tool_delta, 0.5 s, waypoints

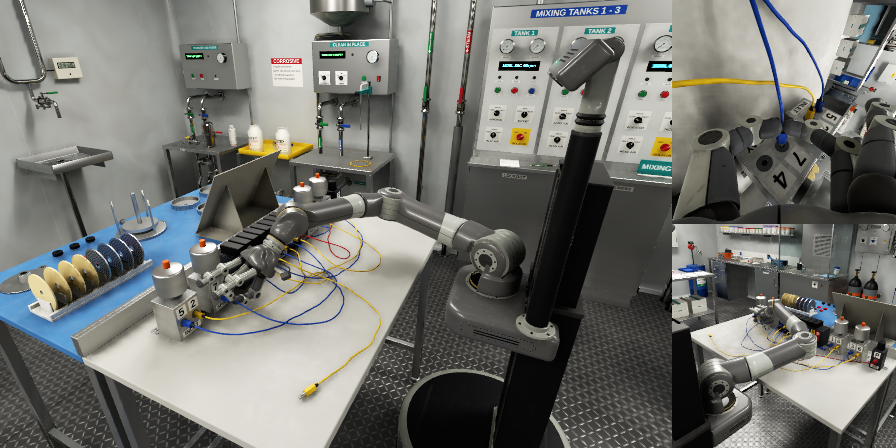R -292 617 833, -57 62 -53, -29 -76 -57, 0, tips 0 -15 158, 30 110 168, 0 9 160, -30 110 168. Base. Camera 668, -1 42 91, 100 2 0

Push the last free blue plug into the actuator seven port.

R488500502500500500499t500502499i500500500m500496498r500500500 B500500500
